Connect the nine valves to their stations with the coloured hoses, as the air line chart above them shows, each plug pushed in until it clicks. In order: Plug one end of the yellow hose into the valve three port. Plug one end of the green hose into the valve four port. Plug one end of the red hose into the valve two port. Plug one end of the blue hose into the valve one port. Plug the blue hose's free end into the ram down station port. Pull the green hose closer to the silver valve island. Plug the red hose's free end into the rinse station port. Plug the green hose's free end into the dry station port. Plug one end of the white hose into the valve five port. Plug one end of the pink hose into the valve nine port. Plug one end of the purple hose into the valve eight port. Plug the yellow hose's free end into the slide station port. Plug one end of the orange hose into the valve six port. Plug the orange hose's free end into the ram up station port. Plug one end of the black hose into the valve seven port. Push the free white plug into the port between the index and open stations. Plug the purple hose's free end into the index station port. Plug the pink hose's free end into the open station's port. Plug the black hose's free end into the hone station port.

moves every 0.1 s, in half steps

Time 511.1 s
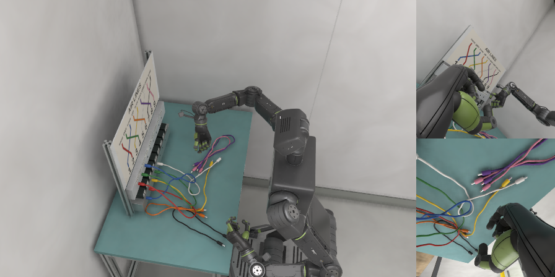C550 R478887545483537409527591532017t517525607i517569608m507544574r490540566l478539560e550854611 L524875450510490599587549496017t517475606i517431608m506456575r490460566l479461559e614894402

R476474439457536490500
R474468438452540485500
R472460438447544480500
R469454445442548473500
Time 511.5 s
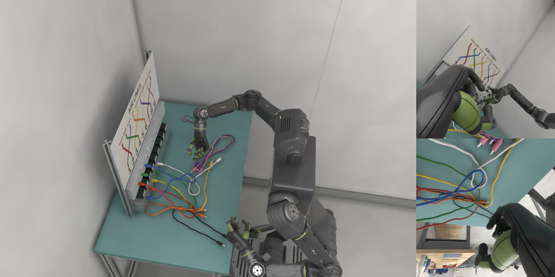C550 R471879532457508410540591489017t517525607i517569608m507544574r490540566l478539560e550859609 L524875450510490599587549496017t517475606i517431608m506456575r490460566l479461559e614894402

R469452455434548466500
R465450466429550459500
R463450479426550453500
R462454493422550446500
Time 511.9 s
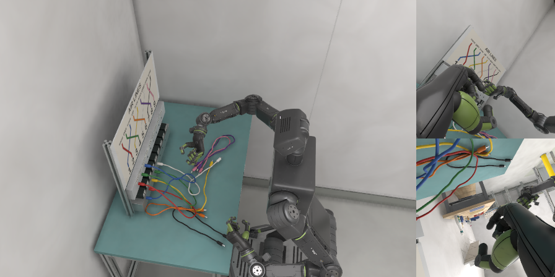C550 R462868525425486435548556433017t517525607i517569608m507544574r490540566l478539560e552866608 L524875450510490599587549496017t517475606i517431608m506456575r490460566l479461559e614894402

R461464508417548439500
R461472522412546435500
R462480536410544434500
R462486548408542436500
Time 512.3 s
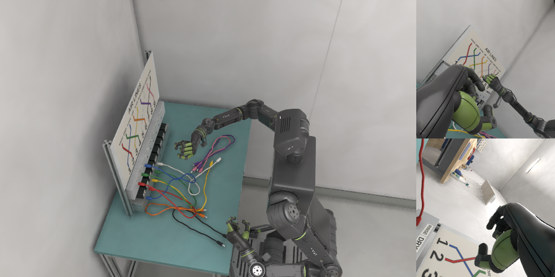C550 R453862530404499473527481405017t517525607i517569608m507544574r490540566l478539560e555873606 L524875450510490599587549496017t517475606i517431608m506456575r490460566l479461559e614894402

R464488558407542441500
R466492566407542442500
R471500571410540446500
R479510569412540448500
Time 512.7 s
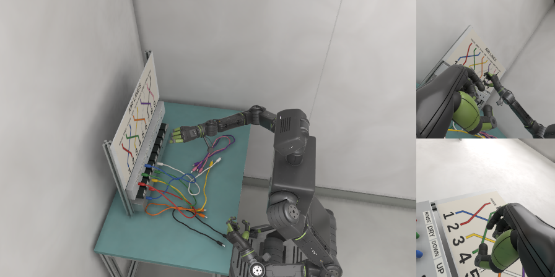C550 R446862543404527492485427433017t517525607i517569608m507544574r490540566l478539560e558882603 L524875450510490599587549496017t517475606i517431608m506456575r490460566l479461559e614894402

R492524563418536446500
R502540555424532445500e510532480
R513554544428530445500e510534476
R523566534432526444500e512532477
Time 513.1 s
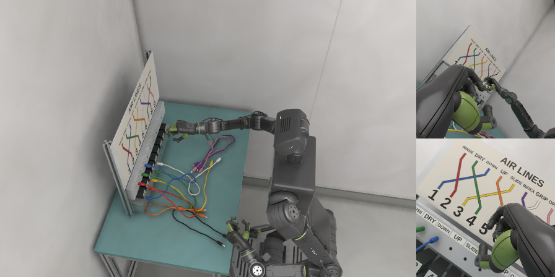C550 R446872557423562487437422499017t517525607i517569608m507544574r490540566l478539560e560889598 L524875450510490599587549496017t517475606i517431608m506456575r490460566l479461559e614894402

R532572526438524443500e515528481
R537580525446524443500e515524483
R542586529453526444500e515522485
R545590530457528445500e518522486
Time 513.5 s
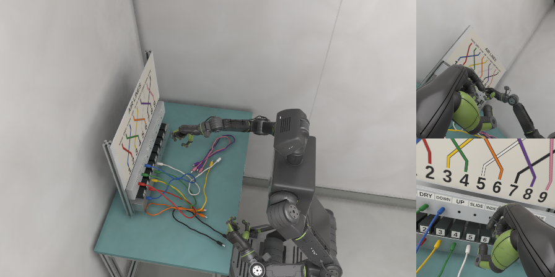C550 R455890563450580468416463540017t517525607i517569608m507544574r490540566l478539560e564894594 L524875450510490599587549496017t517475606i517431608m506456575r490460566l479461559e614894402

R548588529463528448500e518518486
R551586531468528449500e518516488
R552578529473526454500e517514491
R551568523478524459500e517512493
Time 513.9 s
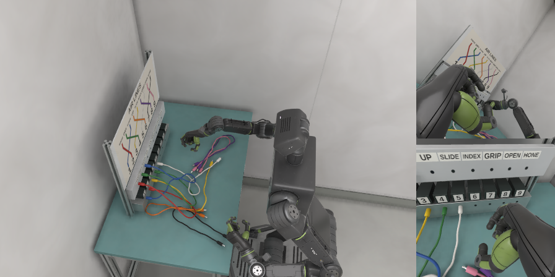C550 R467909568472584454421507561017t517525607i517569608m507544574r490540566l478539560e569898592 L524875450510490599587549496017t517475606i517431608m506456575r490460566l479461559e614894402

R546556518481520463500e513508493
R539542513484518470500e509506494
R534534510489514476500e509506496
R526526507492510481500
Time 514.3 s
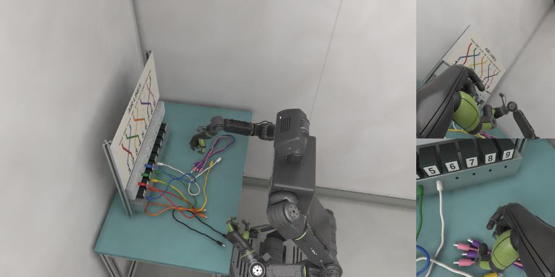C550 R477920571484583447435532569017t517525607i517569608m507544574r490540566l478539560e572900590 L524875450510490599587549496017t517475606i517431608m506456575r490460566l479461559e614894402

R517514503493506487500
R508506500
hold
hold
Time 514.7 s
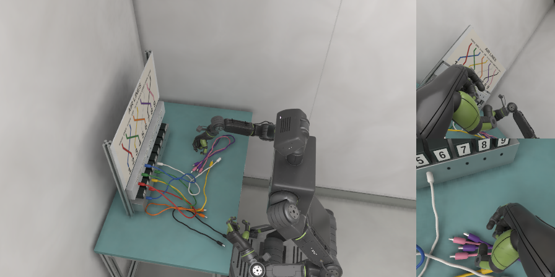C550 R480922572488582445439538570017t517525607i517569608m507544574r490540566l478539560e572900590 L525875450510490599587549496017t517475606i517431608m506456575r490460566l479461559e614894402

hold
hold
hold
R498498502
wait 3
Rt501505500i501495500
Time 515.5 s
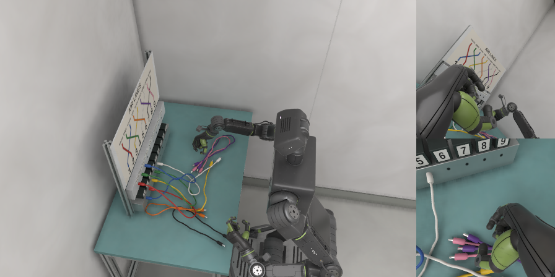C550 R480922572488582445439538570017t517525607i517569608m507544574r490540566l478539560e572900590 L525875450510490599587549496017t517475606i517431608m506456575r490460566l479461559e614894402

hold
Ri501495500
Ri500495500
Rt500501500i500495500
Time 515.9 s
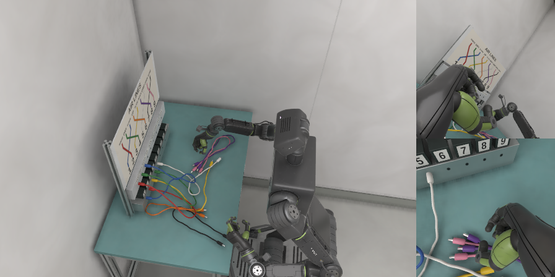C550 R480922572488582445439538570008t518530607i518562608m507544574r490540566l478539560e572900590 L525875450510490599587549496017t517475606i517431608m506456575r490460566l479461559e614894402

Rt500502500i500495500
Rt500503500i501495500
Rt500504500
Rt500504500
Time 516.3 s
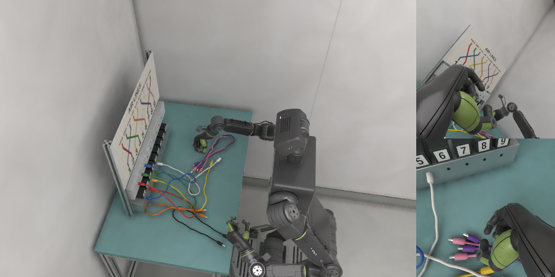C550 R480922572488582445439538570003t518533607i519557608m507544574r490540566l478539560e572900590 L525875450510490599587549496017t517475606i517431608m506456575r490460566l479461559e614894402

Rt500504500i500499500
hold
Rt500499499i500499499
Rt500505496i501493496m500500499r500500498l501500498
Rt500501499i500498499m499500500r500500499l501500500
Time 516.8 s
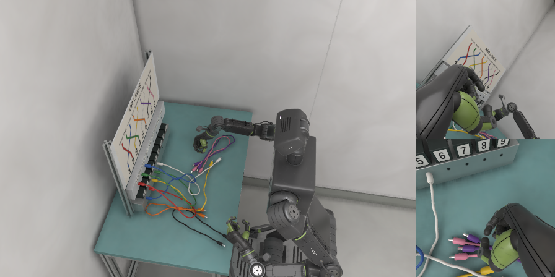C550 R480922572488582445439538570000t518538605i519553606m507544573r490540565l479539559e572900590 L525875450510490599587549496017t517475606i517431608m506456575r490460566l479461559e614894402

Rt501507497i501494497m500500498r500500498l501500498
Rt500499502i499504503m500500501r500500501l500500501
R497500494502500502500t500499502i499504502
R495502485510496508500
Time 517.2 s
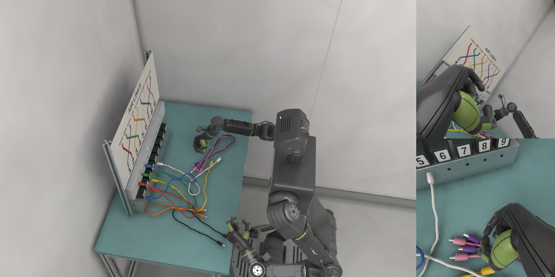C550 R479922572487583445439537570000t518538606i519555607m507544574r490540565l479539559e572900590 L525875450510490599587549496017t517475606i517431608m506456575r490460566l479461559e614894402

R492504477515492513500
R490506471519488517500
R490508467522488520500
R489508465521488522500
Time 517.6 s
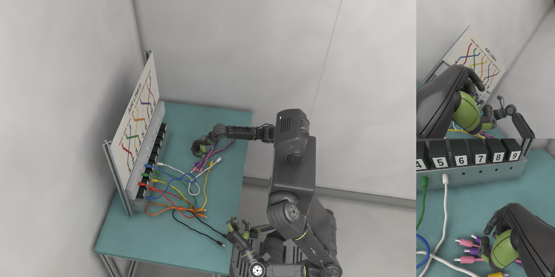C550 R477924565479588458429516568000t518538607i519556608m507544574r490540566l478539559e574902588 L524875450510490599587549496017t517475606i517431608m506456575r490460566l479461559e614894402

R490510467519488523500
R491516473516490519500
R494526481511494512500
R497536493505498507500
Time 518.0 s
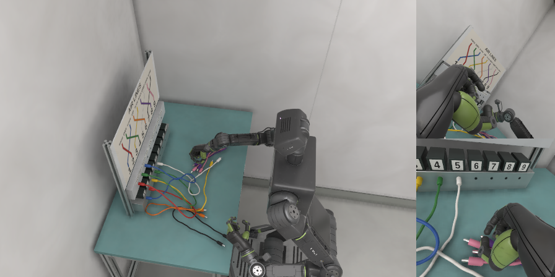C550 R475927561472589465424501564000t518538607i519556608m507544574r490540566l478539560e578905585 L525875450510490599587549496017t517475606i517431608m506456575r490460566l479461559e614894402

R500540498
R500532500500500500500
R500522500
hold
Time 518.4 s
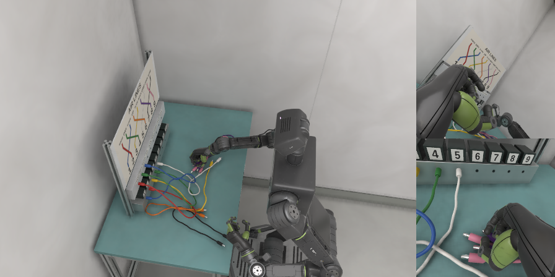C550 R475935561471589465423500564000t518538607i519556608m507544574r490540566l478539560e580907583 L525875450510490599587549496017t517475606i517431608m506456575r490460566l479461559e614894402

R498502500
hold
hold
R500498502t500489500i499511500
R502498502t499486502i498513500
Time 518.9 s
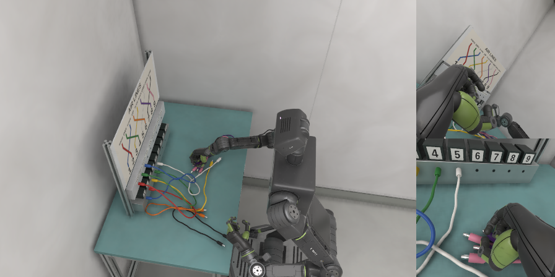C550 R475935561471589465423500564000t518536607i518558608m507544574r490540566l478539560e580907583 L525875450510490599587549496017t517475606i517431608m506456575r490460566l479461559e614894402

R502498500500498500500
Rt499495499
Ri500501500
hold
hold
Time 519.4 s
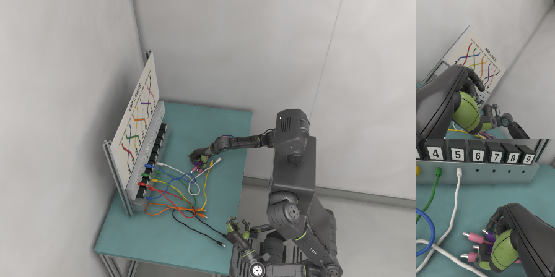C550 R475935561471589465423500563017t517525606i517569608m507544574r490540566l478539560e581907583 L525875450510490599587549496017t517475606i517431608m506456575r490460566l479461559e614894402

R493502493504502497500
R484504483507502493500
R479506474510500490500
R476510472512500489500
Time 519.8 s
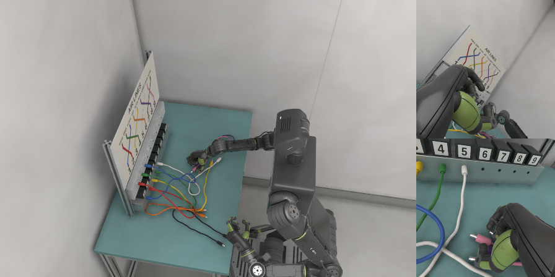C550 R472936557476592471423500564017t517525606i517569608m507544574r490540566l478539560e575908580 L525875450510490599587549496017t517475606i517431608m506456575r490460566l479461559e614894402

R481518477509502492500
R487522486505502495500
R495520493504500497500
R500520498
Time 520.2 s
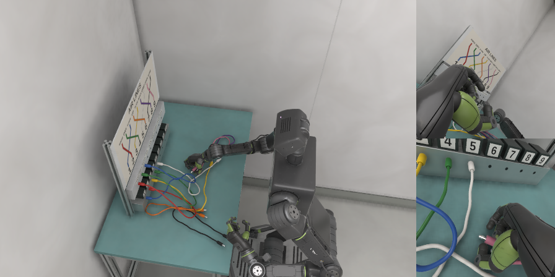C550 R470939554478594475424500565017t518525606i517569608m507544574r490540565l478539559e570909576 L525875450510490599587549496017t517475606i517431608m506456575r490460566l479461559e614894402

Rt500500501r500500501
Rt499500501
hold
hold
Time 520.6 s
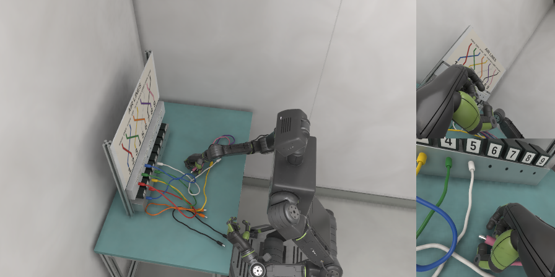C550 R470939555479595476424499565017t518524607i517569608m507544574r490540565l478539559e570909576 L525875450510490599587549496017t517475606i517431608m506456575r490460566l479461559e614894402

Rt498500500r500500502
hold
R504510499
R504502499t497501500r500500502
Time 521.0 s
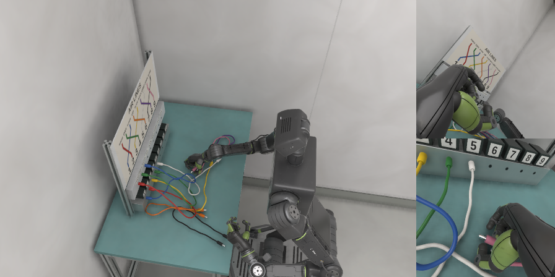C550 R470939554479595476424500564017t517525607i517569608m507544574r490540566l478539560e570909576 L525875450510490599587549496017t517475606i517431608m506456575r490460566l479461559e614894402

R505500505
R510502510
R515502515
R518502517
